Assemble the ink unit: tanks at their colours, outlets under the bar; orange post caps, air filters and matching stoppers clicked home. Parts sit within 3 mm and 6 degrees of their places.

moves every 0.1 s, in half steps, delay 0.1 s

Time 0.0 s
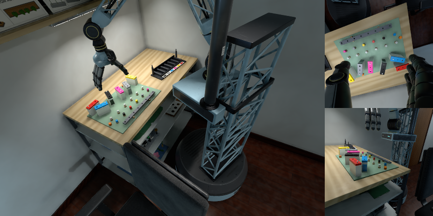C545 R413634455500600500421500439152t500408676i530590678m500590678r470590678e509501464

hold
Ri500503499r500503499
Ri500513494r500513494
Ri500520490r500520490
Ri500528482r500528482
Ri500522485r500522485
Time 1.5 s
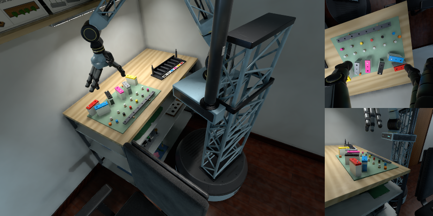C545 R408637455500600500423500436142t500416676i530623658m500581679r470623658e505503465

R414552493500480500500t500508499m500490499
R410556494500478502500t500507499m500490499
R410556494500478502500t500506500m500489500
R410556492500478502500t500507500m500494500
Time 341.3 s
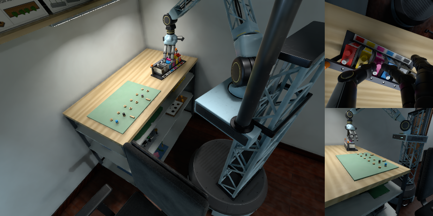C545 R503668571498600494469493405010t500482675i530595677m500516678r470596676e578536513

R498506500
R498506500
R500504500
hold
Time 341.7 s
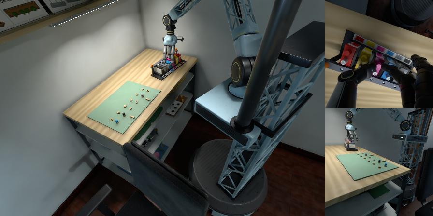C545 R503670571498600494469493405010t500482675i530595677m500516678r470596676e578536513

hold
hold
R500502500t500504499m500494498
Rt500501500m500499500
Rt500499500m500501500
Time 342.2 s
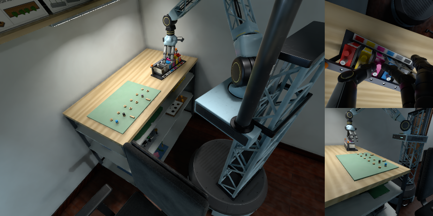C545 R503670571498600494469493405011t500482675i530595677m500516678r470596676e578537514

hold
Rt500499500m500501500
Rt500498500
Rt500494500i500502499m500505500r500502499
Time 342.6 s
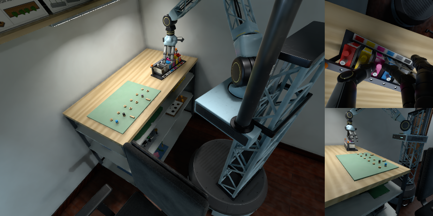C545 R503670571498600494469493405014t500480676i530595677m500518678r470596676e578537514

Rt500493500i500516491m500506500r500515492
Rt500495500i500519489r500520489
Ri500519488r500520488
R500496500i500515489r500515489
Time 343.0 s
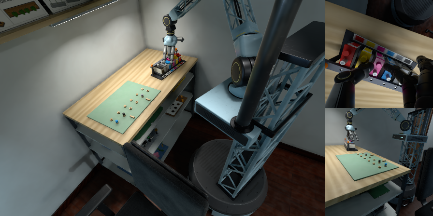C545 R503670571498600494469493405026t500474676i530609669m500523678r470611668e578537514

R498484498i500512491
R492474486r500505495
R476472461i500505496r500505496
R461482436
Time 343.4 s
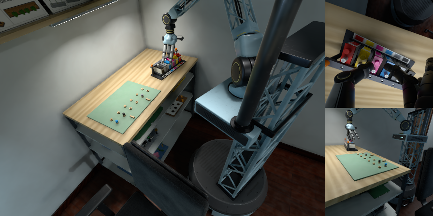C545 R502667569498600494469493405027t500474676i530624658m500524678r470620662e578535512

R448496415r500503497
R442506406r500505496
R440510404
R440508404
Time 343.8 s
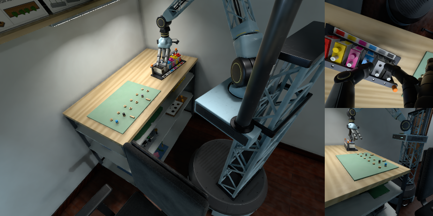C545 R491666551498600494469494405027t500474676i530625657m500524678r470621660e572529506

R440508402
R440508402
R440510404
R442510404
